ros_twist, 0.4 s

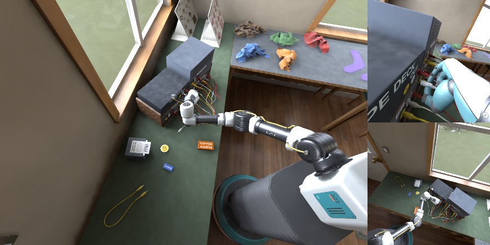R 241 -808 144, -6 -54 -84, -82 -45 35, 2, tips 18 34 106, 19 56 108, 7 45 63, -10 43 56, -22 42 52. Base. Camera 577 -194 1054, -22 -43 -88, -91 40 3

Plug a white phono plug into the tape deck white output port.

twist: {linear: {x: 0.005, y: -0.021, z: -0.004}, angular: {x: 0.02, y: -0.01, z: 0.00}}
gripper: {position: 0.000}
thumb: {thumb_x: 0.000, thumb_y: 0.000, thumb_z: 0.000}
index: {index_x: 0.000, index_y: 0.000, index_z: 0.000}
middle: {middle_x: 0.000, middle_y: 0.000, middle_z: 0.000}
ring: {ring_x: 0.000, ring_y: 0.000, ring_z: 0.000}
little: {little_x: 0.000, little_y: 0.000, little_z: 0.000}
cmd_vel: {linear: {x: 0.000, y: 0.000}, angular: {z: 0.000}}
